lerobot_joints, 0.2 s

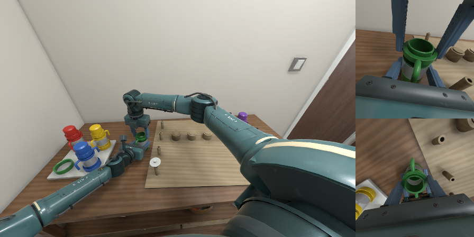R joints 84 22 -87 59 -95 88 84, 595 -159 915, 0 0 -100, -73 -68 0, 61. L joints 62 6 -93 66 -15 -15 -95, 596 -159 863, 63 -71 -31, -75 -66 -1, 57. Torso joints 387. Base. Head -35 34. Camera 102 -51 1334, 68 -47 -56, -57 -82 0
{"right_j1.pos": 84.5, "right_j2.pos": 21.7, "right_j3.pos": -87.0, "right_j4.pos": 59.0, "right_j5.pos": -94.6, "right_j6.pos": 88.1, "right_j7.pos": 84.1, "right_grip.pos": 55, "left_j1.pos": 62.4, "left_j2.pos": 5.6, "left_j3.pos": -93.4, "left_j4.pos": 65.9, "left_j5.pos": -14.6, "left_j6.pos": -15.4, "left_j7.pos": -95.0, "left_grip.pos": 52, "t1.pos": 387.0, "forward.pos": 0.0, "left.pos": 0.0, "turn_left.pos": 0.0, "pan.pos": -34.8, "tilt.pos": 33.9}

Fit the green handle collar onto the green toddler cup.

{"right_j1.pos": 84.0, "right_j2.pos": 21.7, "right_j3.pos": -87.2, "right_j4.pos": 58.8, "right_j5.pos": -94.8, "right_j6.pos": 87.6, "right_j7.pos": 84.0, "right_grip.pos": 46, "left_j1.pos": 62.4, "left_j2.pos": 5.6, "left_j3.pos": -93.3, "left_j4.pos": 65.9, "left_j5.pos": -14.6, "left_j6.pos": -15.4, "left_j7.pos": -95.0, "left_grip.pos": 43, "t1.pos": 387.0, "forward.pos": 0.0, "left.pos": 0.0, "turn_left.pos": 0.0, "pan.pos": -34.7, "tilt.pos": 33.9}
